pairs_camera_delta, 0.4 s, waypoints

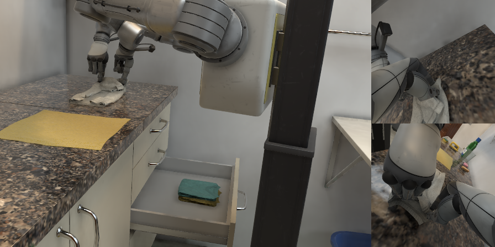R -348 -185 1519, -7 93 37, -15 35 -92, 0, tips 16 38 135, 18 56 136, 7 48 67, -11 46 60. L -255 -175 1512, -20 93 31, 31 36 -88, 0, tips 17 -39 135, 18 -56 136, 7 -48 68, -11 -46 60. Base. Camera 742, 8 -96 -28

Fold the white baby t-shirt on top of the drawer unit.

R: position x=-1 y=-19 z=-23 rotation rx=+2.6 ry=+0.3 rz=-0.4 thumb thumb_x=+4 thumb_y=+29 thumb_z=-12 index index_x=+6 index_y=-28 index_z=-13 middle middle_x=+0 middle_y=+0 middle_z=+1 ring ring_x=+0 ring_y=-1 ring_z=+1 | L: position x=-1 y=-18 z=-22 rotation rx=+2.5 ry=+0.4 rz=-0.7 thumb thumb_x=+3 thumb_y=-28 thumb_z=-12 index index_x=+5 index_y=+28 index_z=-14 middle middle_x=+0 middle_y=+0 middle_z=+0 ring ring_x=+0 ring_y=+1 ring_z=+1 | base forward=+0 left=+0 turn_left=+0.0
